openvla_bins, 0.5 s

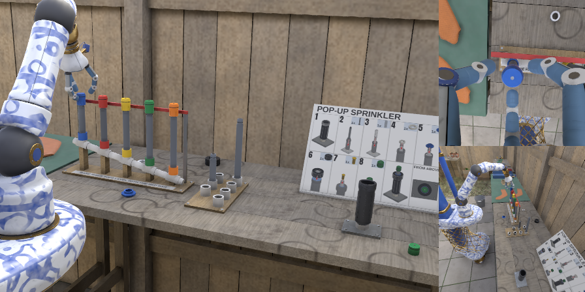R -460 -181 1607, 5 80 60, 70 40 -59, 48, tips 0 -32 146, 28 16 147, -27 17 146. Base. Camera 581, 3 -96 -28

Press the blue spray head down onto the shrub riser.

129 111 122 148 137 143 90 128 127 129 128 128 128 128 128 128 128 128 128
